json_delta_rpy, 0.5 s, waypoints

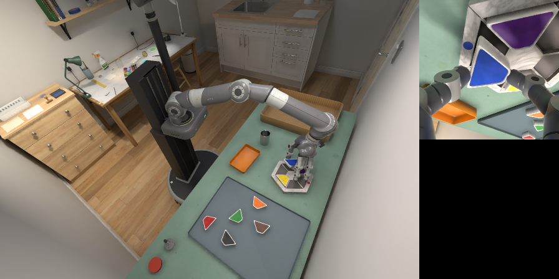R 731 -21 81, -29 -20 -94, 55 -83 0, 44, tips 0 -35 176, 30 105 171, 0 32 178, -30 106 171. Base. Camera 693 -658 987, -38 53 -76, 89 42 -15

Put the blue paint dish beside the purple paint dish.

{"arm": {"position": {"x": -0.9, "y": -0.2, "z": -20.9}, "rotation": {"roll": 1.0, "pitch": -1.0, "yaw": -0.5}, "grip": 0.19, "thumb": {"thumb_x": 0.0, "thumb_y": 3.9, "thumb_z": -0.7}, "index": {"index_x": 0.0, "index_y": -0.1, "index_z": 0.1}, "middle": {"middle_x": 0.0, "middle_y": -4.7, "middle_z": -1.3}, "ring": {"ring_x": 0.0, "ring_y": -0.1, "ring_z": 0.1}}, "base": {"forward": 0.1, "left": 0.0, "turn_left": 0.0}}
